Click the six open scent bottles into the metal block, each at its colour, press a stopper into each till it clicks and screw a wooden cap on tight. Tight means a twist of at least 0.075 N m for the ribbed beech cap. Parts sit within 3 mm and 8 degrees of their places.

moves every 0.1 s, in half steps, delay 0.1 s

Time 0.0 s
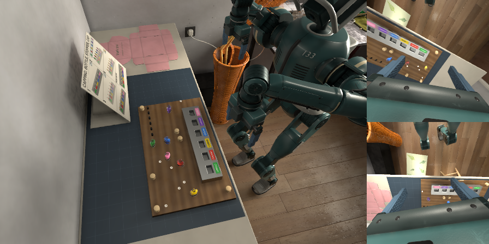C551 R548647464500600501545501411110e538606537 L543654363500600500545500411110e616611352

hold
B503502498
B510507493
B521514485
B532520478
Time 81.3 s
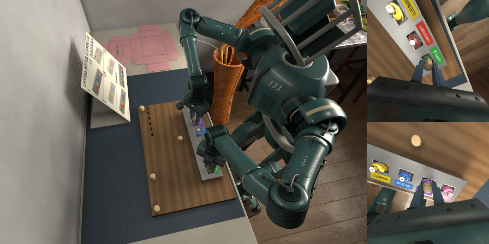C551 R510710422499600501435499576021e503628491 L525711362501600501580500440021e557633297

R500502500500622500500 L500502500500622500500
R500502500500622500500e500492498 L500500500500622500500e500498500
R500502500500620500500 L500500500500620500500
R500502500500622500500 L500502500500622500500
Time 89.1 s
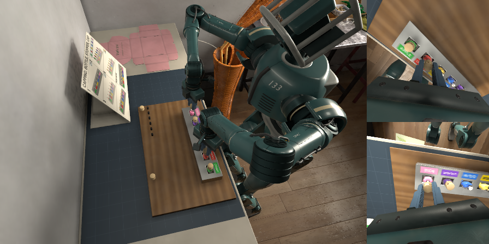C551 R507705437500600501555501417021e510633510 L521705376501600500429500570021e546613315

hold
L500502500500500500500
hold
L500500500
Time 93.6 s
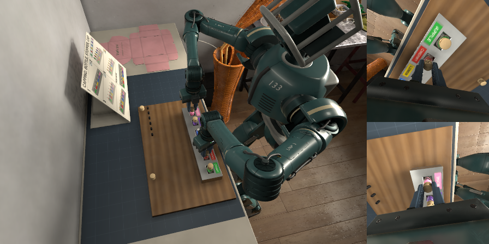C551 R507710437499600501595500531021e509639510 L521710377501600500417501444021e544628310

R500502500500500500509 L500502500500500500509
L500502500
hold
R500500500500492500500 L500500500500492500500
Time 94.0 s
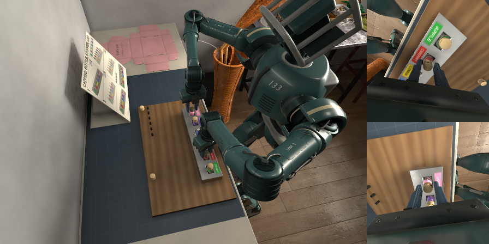C551 R507710437499600501595500531030e509639510 L521711377501600500417501444030e544628310

R500500500500452500500e500494500 L500498500500450500500
R500498500500406500500 L500498500500406500500
R500498500500382500500 L500498500500384500500e502488502
R500500500500378498500e500496500 L500500500500380500500
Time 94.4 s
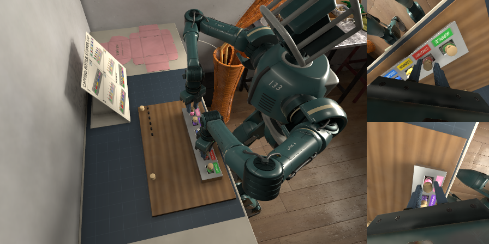C551 R507710437499600501572500569030e509638510 L521710377501600500449501414030e544627310

R498500500500378500500 L500500502500378500500
R500500500500378500500 L500500500502378500500
R502500500500376500500e500498500 L500500500502378500500e502492502
R500500500500376500500 L500500500500378500500
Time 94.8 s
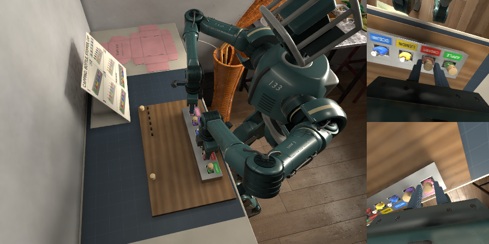C551 R507710437500600501493499600030e509638510 L521710377501600501533501406030e544626311

R500500500500376500500 L500500500500380500500
R500502500500376500500e500496500 L500500500500378500500e502490502
R500500500500378500500 L500500500500378500500
R500500500500378500500 L500500500500378500500
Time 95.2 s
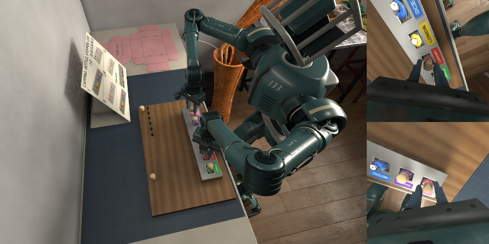C551 R507710437499600501418499558030e509637510 L521710377501600501594500465030e544624312

R500500500500376500500 L500500500500378500500e502488502
R500500500500376500500e500492498 L500500500500380500500
R500500500500376500500 L500500500500380500500
R498500500500378500500 L500500500500378500500
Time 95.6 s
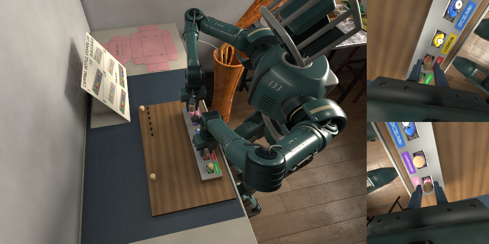C551 R507710437499600501404500473030e509637509 L521710377501600500587499549030e544622313

R500500500500378500500 L500500500500378500500e501484504
R500500500500376500500 L500500500500378500500
R500500500500376500500e500494500 L500500500500378500500
R500500500500378500500 L500500500500378500500
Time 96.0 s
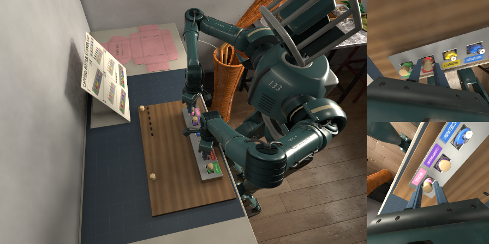C551 R507710437499600501460500408030e509637510 L521710377501600501518499598030e544619314

R500500500500378500500 L500500500500380500500e500484510
R500500500500384500470 L500500500500388500470
R500500500500426500500 L500500500500428500500
R500500500502472500500 L500500500500470500500
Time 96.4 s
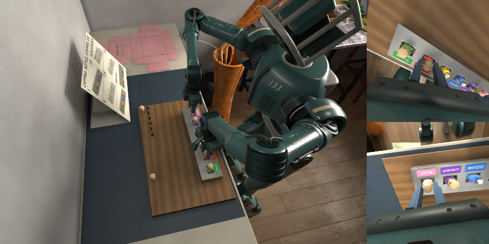C551 R507710437499600500540501408022e509636510 L521710377501600501441500581022e544616316

hold
R500500500500508500500 L500500502500508500500
R500500500500548500500 L500500502500550500500
R500500500500592500500e500494500 L500500502500594500500
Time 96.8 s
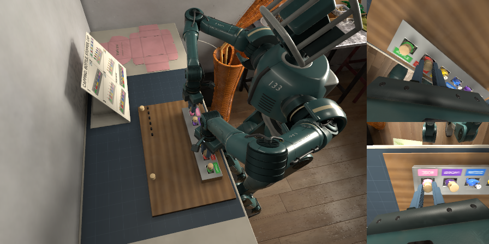C551 R507710437499600501543501410021e509637510 L521710377501600501438500578021e544616316

R500500500500616500500 L500500500500616500500
R500500500500620500500 L500500500500622500500e499512494
R500500500500620500500 L500500500500622500500
R500500500500622500500 L500500502500622500500
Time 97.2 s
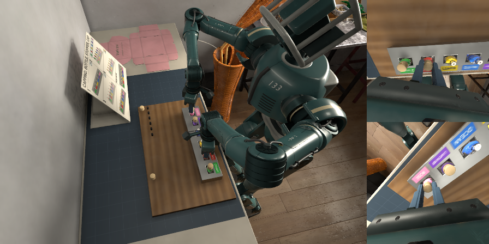C551 R507710437499600501461501408021e509636509 L521711377501600500519499598021e544619314

R500500500500622500500 L500500500500622500500e499512496
R500500500500622500500 L500500500500622500500
R500500500500622500500e500498500 L500500500500620500500
R500500500500622500500 L500500500500620500500e501508496
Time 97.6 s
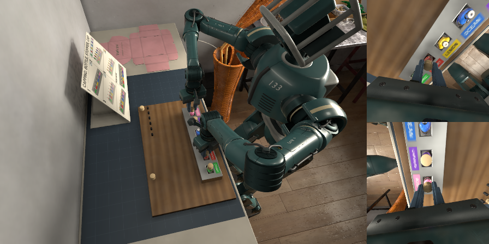C551 R507710437499600501408500460021e509637510 L521711377501600500581499558021e544621313

R500500500500620500500 L500500500500622500500
R500500500500620500500 L500500502500622500500
R500500500500622500500e500500500 L500500500500622500500e501506496
R500500500500622500500 L500500500502622500500
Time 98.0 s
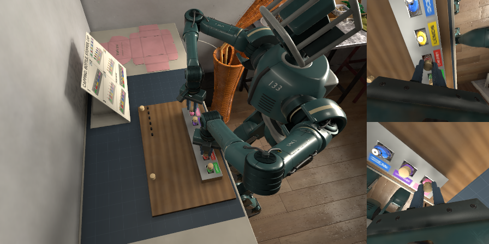C551 R507710437500600501416499554021e509638510 L521711377501600500594499465021e544624312

R500500500500622502500 L500500500502620500500
R498500500500622500500 L500500502500620500500e498506498
R498500500500620500500 L500500502500622500500
R498500500500620500500e500498500 L500500502500622500500
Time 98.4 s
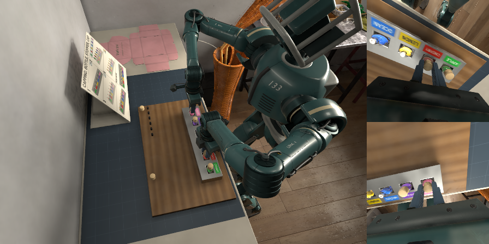C551 R507710437500600501487499599021e509638510 L521711377501600500534500406021e544625311

R498500500500622502500 L500500500502622500500
R498500500500622502500 L500500500502622500500e503504496
R502502498500622500500 L500500500500622500500
R502502498500616500500 L500500500500614500500
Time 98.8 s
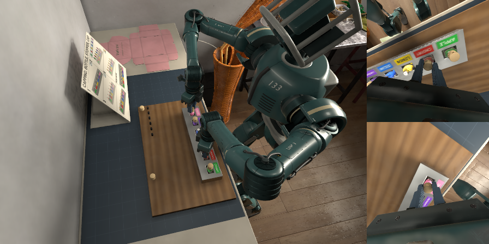C551 R507711437499600501567500575021e509638510 L521711377501600501450501413022e544627310

R500500500500576500500 L500500502500574500500
L500500500500530500500
R500500498500506500500
L500502500500502500500
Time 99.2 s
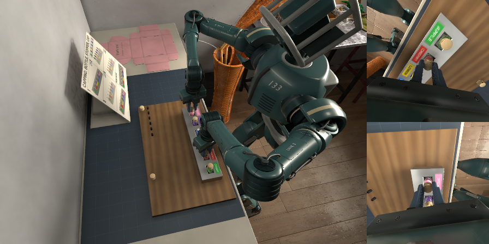C551 R507711437499600501592500540021e509639510 L521711377501600501419501442021e544628310

hold
R500500500498502500514 L500502500500500500514
hold
hold
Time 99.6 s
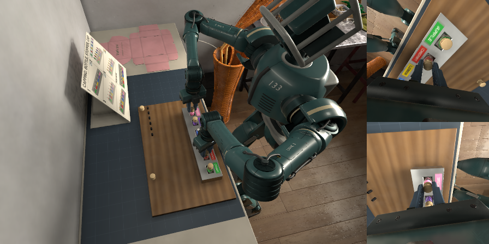C551 R507711437499600501592500539021e509639510 L521711377501600501418501442023e544628310

hold
R500498500 L500496500
R500488500e501484496 L500486500
R498474500500498500500e502478498 L498472498
